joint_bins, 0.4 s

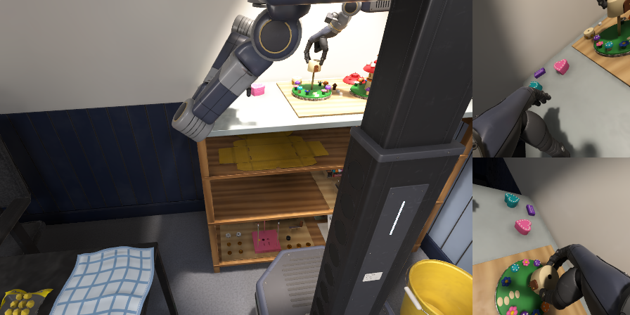R joints 36 98 -96 86 89 -49 17, 572 -80 1010, -2 2 -100, 81 58 -1, 42, tips 15 18 124, 24 75 126, 6 75 125, -10 43 56, -22 42 51. L joints 71 46 -73 130 36 -97 32, 407 234 975, 0 0 -100, -100 0 0, 96, tips 15 12 123, 21 -106 124, 4 -106 125, -13 -107 122, -28 -104 102. Torso joints 586. Base. Camera -532 367 1303, 83 -8 -55, -11 -99 -3

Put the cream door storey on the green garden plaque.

125 113 109 126 111 148 134 73 128 128 128 128 128 128 128 128 128 128 128 128 128 128 128 127 129 130 128 129 127 129 255 128 128 128 128 128 128 128 128 128 128 128 128 128 128 128 127 128 128 128
